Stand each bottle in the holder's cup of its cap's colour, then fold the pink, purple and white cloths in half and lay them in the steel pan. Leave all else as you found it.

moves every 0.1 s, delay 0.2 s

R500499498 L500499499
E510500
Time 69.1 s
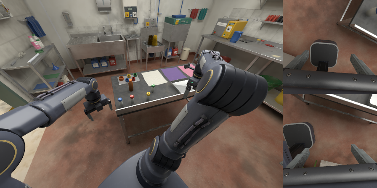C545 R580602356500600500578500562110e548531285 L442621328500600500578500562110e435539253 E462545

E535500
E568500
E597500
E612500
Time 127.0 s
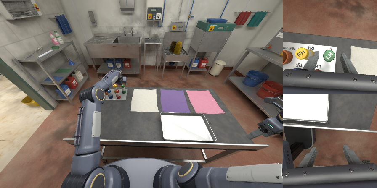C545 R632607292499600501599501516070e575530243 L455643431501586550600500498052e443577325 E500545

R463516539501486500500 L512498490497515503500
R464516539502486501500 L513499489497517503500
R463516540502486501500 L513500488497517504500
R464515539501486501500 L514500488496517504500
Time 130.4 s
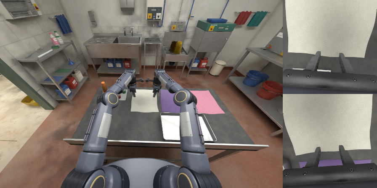C545 R531654404490599500504500600047e559587329 L486654404510599499496500400048e457591329 E500545

hold
R500499498
R500504498 L500504499
R500513499 L500513500
R501525501 L501525502
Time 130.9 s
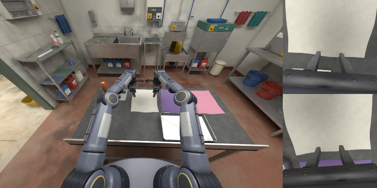C545 R531654404490599500504500600047e559587329 L486654404510599499496500400048e457591329 E500545

R501537503500499500500 L502535503
R501536502 L502536502500499500500
R500527500501499500500 L500527501
R500515499 L500515499
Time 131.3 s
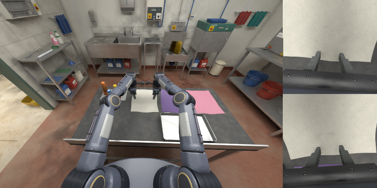C545 R531664405490599500504500600047e559593330 L487664406510599499496500400048e459599331 E500545

R500507498 L500507498
R500504498 L500504498
hold
R500503499
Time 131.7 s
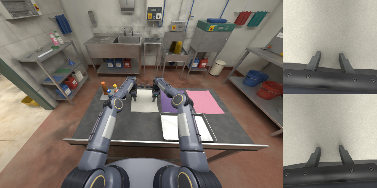C545 R531672406490599501503499600047e559597331 L487672407510599500497500400048e461605332 E500545

hold
R500503499500500500490 L500503498500500500490
R500502499500500500490 L500503498500500500490
R500502499500500500490 L500502498500500500490
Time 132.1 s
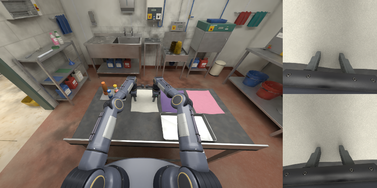C545 R531672406490599501503500600047e558598332 L487672407510599500497500400048e462605332 E500545

hold
L500502497500500499490
R500502498500500500490 L500502497500500499490
R500502498500500500490 L500502498500500500490
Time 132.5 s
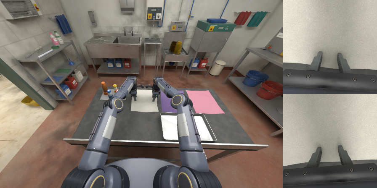C545 R531672406490599500503500600038e558598331 L487672407510599500497500400039e461605332 E500545

R500502498500500500490
L500503498500500500490
R500502499500500500490 L500503498500500500490
R500502499500500500490 L500503498500500500490
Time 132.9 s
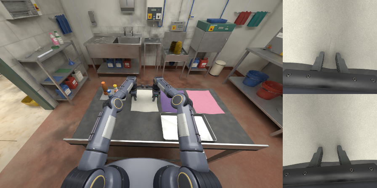C545 R531672406490599500503500600030e558597331 L487672407510599500497500400030e461604332 E500545

R500502499500500500490 L500502498500500500490
R500502498500500500490 L499503498500500500491
R500502498500499500494 L499503498500500500494
R500502498500499500494
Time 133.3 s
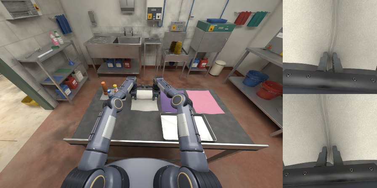C545 R531672406490599500503500600012e558598331 L487672407510599500497500400012e461604332 E500545

R500502499500500500500
hold
hold
hold
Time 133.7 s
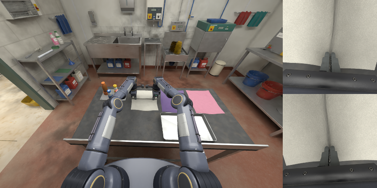C545 R531672406490599500503500600002e558597331 L487672407511599500497501400003e461604332 E500545

hold
hold
hold
hold
R500501499
hold
R500502499
hold
hold
hold
hold
hold
hold
hold
hold
hold
hold
R500501499
hold
R500502499
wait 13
R500498498 L499499496
R500493496 L499494495499500500500
R500482493 L499483492
R500471490 L500472489
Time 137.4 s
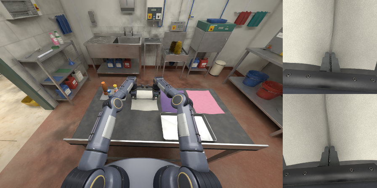C545 R531672405490599500503500600002e558597331 L487672407510599500497500400003e460603332 E500545

R500461487 L499461486
R499457486 L499456484
R499452485 L499452484
R500449483 L499449483
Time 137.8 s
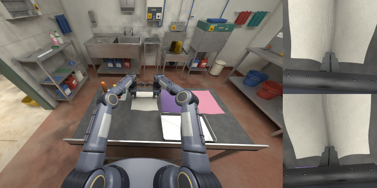C545 R531661402490599500503500600002e562587328 L487661403510599499497500400003e455591330 E500545

R500450482 L499450481
R500451480 L499450479
R501455473 L500455473
R502462466 L501462466
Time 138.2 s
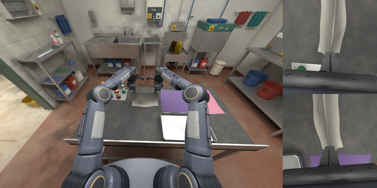C545 R531640395489599501503500600002e565573322 L487640396511599500497500400003e451575324 E500545

R503472459500499500500 L502472458
R504483456e522474470 L502482455
R504492460 L502492460
R503497467 L502498467
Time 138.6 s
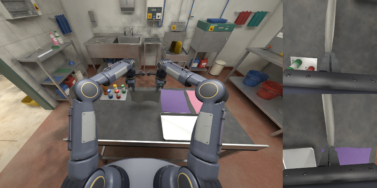C545 R532624382490599501502499600002e572558310 L488624382511599500497500400003e444559313 E500545

R502500479 L501500478
R502501487 L500500486
R501500493
hold
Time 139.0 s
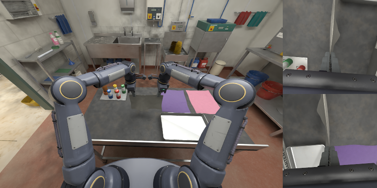C545 R533621368489599501502499600002e578550301 L489622369511599500497500400003e439550305 E500545

hold
hold
hold
B500498500
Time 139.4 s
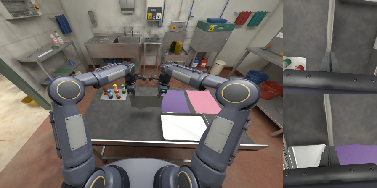C545 R533622366489599501502500600002e578550299 L489622367511599499497500400003e439550304 E500545

B500490499
R501500499 B499479499
L503499498 B499468499
L503499498 B499457498
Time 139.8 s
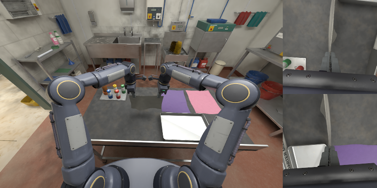C545 R533622366490599500502500600002e580550299 L489622367511599499497500400003e440550304 E500545

B498449497
B498442496
B498438496
B498434496
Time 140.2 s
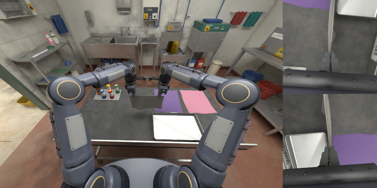C545 R533622366490599500502500600002e579550299 L489622367511599499497500400003e439550304 E500545

B497433497
B498436497
B498442497
B498447497
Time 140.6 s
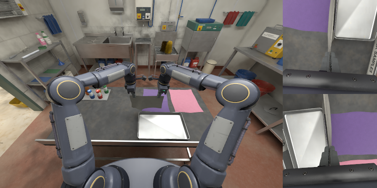C545 R533622366489599500502500600002e578550299 L489622367511599499497500400003e439550304 E500545

B498457497
B499465497
B500476498
B500488500
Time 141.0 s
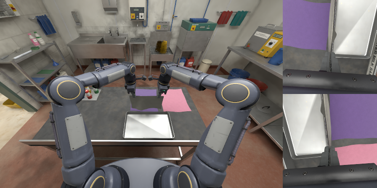C545 R533622366489599500502500600002e578550299 L489622367511599499497500400003e438550304 E500545

hold
hold
hold
hold
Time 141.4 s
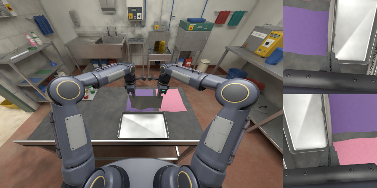C545 R532622366489599500502500600002e578550299 L488622367511599499497500400003e438550304 E500545

hold
hold
hold
hold
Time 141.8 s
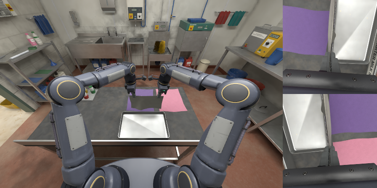C545 R533622366489599500502500600002e578550299 L489622367511599499497500400003e439550304 E500545

hold
R495500500 L495499500
R491502501 L490501500
R487507500500499500500 L486507499501499500500
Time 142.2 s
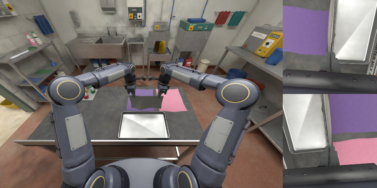C545 R533622366489599501502500600002e578550299 L489622367511599499497500400003e439550304 E500545

R486514497 L486514495
R490523489500499500500 L490522488500499500500
R496529482500499500500 L496529480500498500500
R500531474500499500500 L499532473
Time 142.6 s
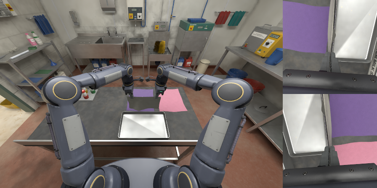C545 R528625367489599500501500600002e576551302 L484625367511599500498500400003e436549302 E500545

R501531469 L500532469
R501530467 L500530467
R500531466 L500530466
R500531466 L500531466
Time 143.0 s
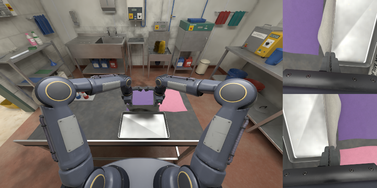C545 R527639357489599500500500600002e578550300 L483639357511599500500500400003e433548300 E500545

R500530467 L499531467
R500530467 L500530467
R500529468 L500528468
R500524471 L499525471
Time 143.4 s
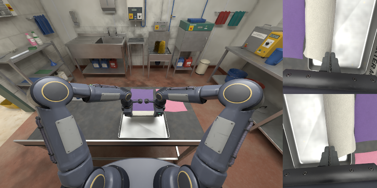C545 R527652343489599500500500600002e579549298 L483653343511599500500500400003e433546298 E500545

R500520474 L499521475
R501517477 L500517477
R501515479500500500513 L500515478500500500513
R500511484 L500511483
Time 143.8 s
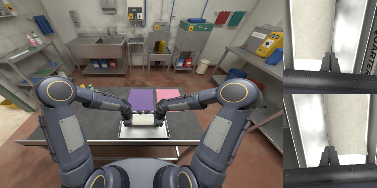C545 R527664331489599500500500600002e578549299 L483664330511599500500500400003e435547299 E500545

R500508488 L499507489
R500503494 L500503495
hold
hold
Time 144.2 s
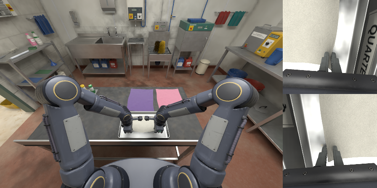C545 R527669324489599500500500600015e576549300 L483669323511599500500500400014e438547300 E500545

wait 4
R500500499
L500500500
R500500500
hold
hold
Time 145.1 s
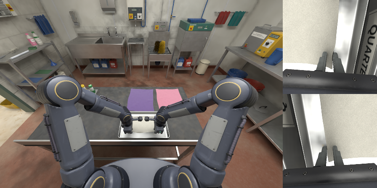C545 R527669323489599500500500600015e575549300 L483669323511599500500500400016e438547300 E500545

hold
R499498495500499500500 L500498494500499500500
R500496491 L501496489499499501500
R500494488500499499500 L501494487
R500491489 L500490489
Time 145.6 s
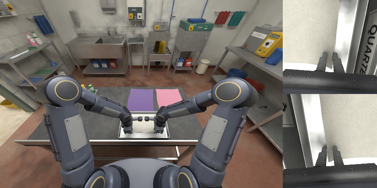C545 R527669323489599500499500600015e575549300 L483669322511599500501500400016e438546300 E500545

R500482494 L499481494
R500473500500500500532 L500472500500500500532
R500466509 L501466510
R499465518500500501500 L500466520500500499500
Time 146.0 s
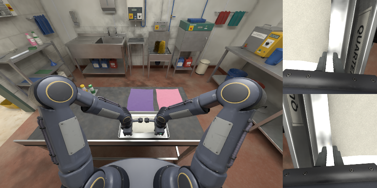C545 R527665319490600500498500600015e576545295 L483665318510599500501499400016e437543295 E500545

R499477531500501502500 L499478533500500498500
R498489543500501502500 L498490544500501498500
R497499550500501503500 L497499550500502498500
R497501552500501503500e502522530 L497501553500501497500
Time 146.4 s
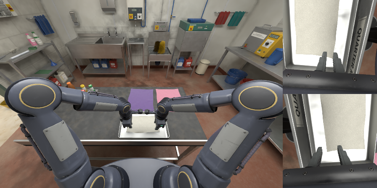C544 R527652328489599500499500600046e580543290 L483652328512599500501500400016e432541291 E500545

R498501550500502503500e501524529 L497501551500501497500
R498502551501502503500 L497501552501502497500
R497502552501502503500 L496502552501501497500
R497501551501502502500 L496502551500501497500
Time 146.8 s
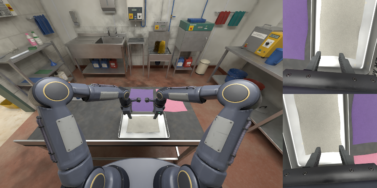C545 R526652349484599499501501600047e580552301 L482652350515599499499499400048e431549301 E500545

R497501551501501502500 L497501551500501497500
R497501551501501503500 L498501552501501497500
R497501551501502503500 L497501552501501497500
R497501550501502503500 L497501551501502497500
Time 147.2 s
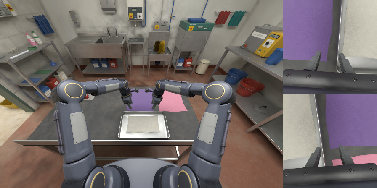C545 R525652372481598500503500600047e577563313 L481653373520598498497499400048e432562313 E500545

R498501547501502503500 L497501548
R498500542 L498501542501501498500
R499499530501501502500 L499499532
R500500517 L499499519501500499500
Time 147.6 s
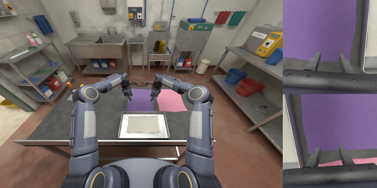C545 R524653394476597501505501600047e569578323 L479654394524597497494499400048e439578324 E500545

R501499508 L500498508
hold
hold
hold
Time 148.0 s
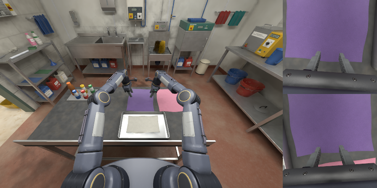C545 R523654403474597501506500600047e562586328 L479654404525597498493499400048e446590329 E500545

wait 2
R500498498
L500499497
hold
L499499498
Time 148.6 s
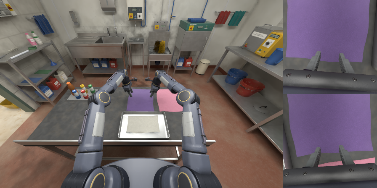C545 R523653403474597502506500600047e562586328 L479654404525597498493500400048e446590329 E500545

hold
R500500499 L500500499
R500505499500500499500 L500504500
R499511500500500498500 L500511501500500501500
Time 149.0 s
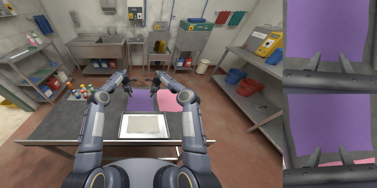C545 R523653403474597502506500600047e562586328 L479654404525597498494500400048e446589329 E500545

R497521502500500496500 L499521503500499504500
R497529503500499495500 L499529505501499506500
R497532504500499494500 L499531506501499506500
R497528503500500495500 L499528505501500505500
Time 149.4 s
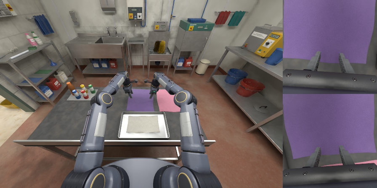C545 R522660404478598501506500600047e560589329 L479661406522598498494499400048e448593330 E500545

R497522501500500497500 L499522502
R500513500 L499513500
R500508499 L500508499
L501506498
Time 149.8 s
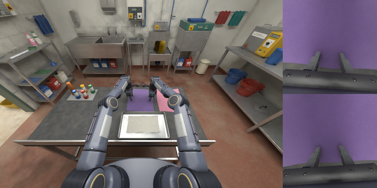C545 R521672406484599501505500600047e554598331 L478672408516599499494500400048e454603332 E500545

L500505498
R500504498500500499490 L500504498500500500490
R500504498500500500490 L500504498500500500490
R500503498500500500490 L500503498500500500490
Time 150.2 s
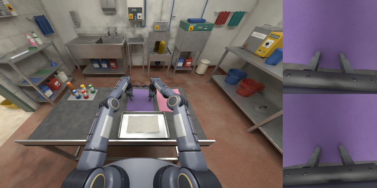C545 R521672407484599501506500600047e553599332 L478672409516599499494500400048e455605333 E500545

R501503499500500500490
R501502499500500500490 L500503498500500500490
R501502499500500500490 L500502498500500500490
R501502498500500500490 L500502498500500500490
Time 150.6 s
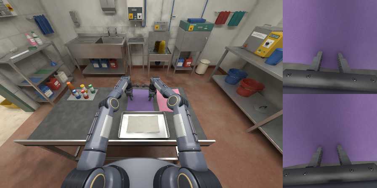C545 R521672406484599501506500600038e553599332 L478672409516599500495500400039e455605332 E500545

R500503498500500500490 L500502498500500500490
R500502498500500500490 L500502498500500500490
R500502499500500500490 L500502498500500500490
R500502499500500500491 L500502498500500500490
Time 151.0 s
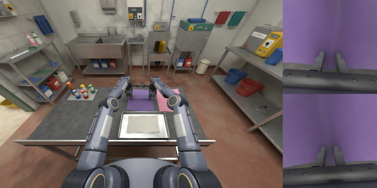C545 R521672406484599501506500600018e553599332 L478672409516599500495500400028e455605332 E500545

R500502498500500500494 L500503498500500500490
L500502498500500500491
R501503498 L499502497499500500494
L499503497499500500495
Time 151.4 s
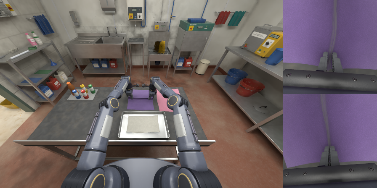C545 R521672406484599501506500600002e553599332 L478672409516599500495500400010e455605332 E500545

L500503497500500500500
hold
R501502498
hold
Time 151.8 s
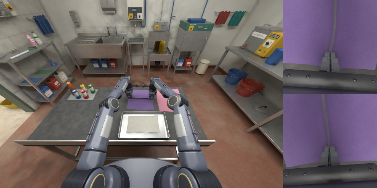C545 R521672406484599501506500600002e553599332 L478672409516599500495500400003e455605332 E500545

L499502497
R501503498
hold
L500503497
R501502498
hold
hold
R501503498
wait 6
R501502498
hold
hold
R501503498 L499502497
hold
L500503497
hold
hold
hold
hold
hold
R501502498
hold
hold
R501503498 L499502497
hold
L500503497
hold
hold
R501498497 L500498496
R501492495500499500500 L499492494499500500500
R501481493 L499480491499499500500
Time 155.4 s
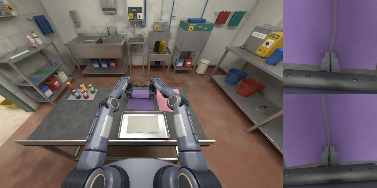C545 R521672406484599501506500600002e553599332 L478672409516599500495500400003e455605332 E500545

R500469490 L499468487
R500458486500499500500 L499458484
R500451484 L499452482500499500500
R501448484500499500500 L500448482
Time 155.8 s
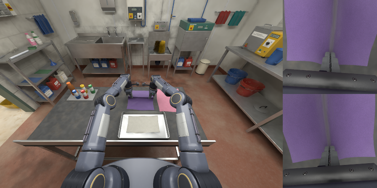C545 R521665404484599501505500600002e556591330 L478664406516599499496499400003e451595330 E500545

R501447483 L500446481500499500500
R500448482500499500500 L500447481500499500500
R501449481500498500500 L500449479500499500500
R503456475 L502456473
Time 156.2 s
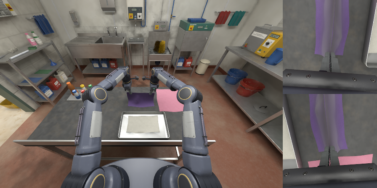C545 R522643397484599501503500600002e560576324 L478643398516599499497500400003e445576324 E500545

R505468468499499500500 L505468466499499500500
R509481459 L508481457499498500500
R511493453500499500500 L509492451
R510502455500498500500 L508501453500499500500
